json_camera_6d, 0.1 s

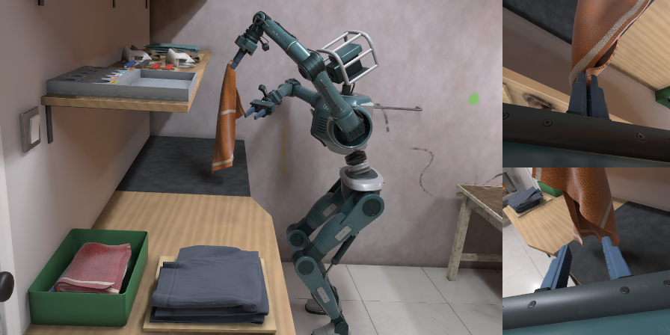R 1 -237 2181, -55 50 -67, -83 -24 50, 42. L -73 -419 1954, -56 79 25, 26 45 -85, 3. Base. Camera 1516, 6 -95 -31
{"right": {"position": [0.001, -0.237, 2.181], "rotation": [-0.093, -0.834, -0.544, -0.830, -0.236, 0.505], "gripper": 0.042}, "left": {"position": [-0.073, -0.419, 1.954], "rotation": [0.785, 0.412, 0.463, 0.265, 0.452, -0.852], "gripper": 0.003}, "base": [0.000, 0.000, 0.000]}

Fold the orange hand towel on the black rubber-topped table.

{"right": {"position": [0.001, -0.239, 2.178], "rotation": [-0.098, -0.842, -0.531, -0.811, -0.242, 0.533], "gripper": 0.042}, "left": {"position": [-0.074, -0.421, 1.955], "rotation": [0.732, 0.341, 0.589, 0.379, 0.515, -0.769], "gripper": 0.000}, "base": [0.000, 0.000, 0.000]}
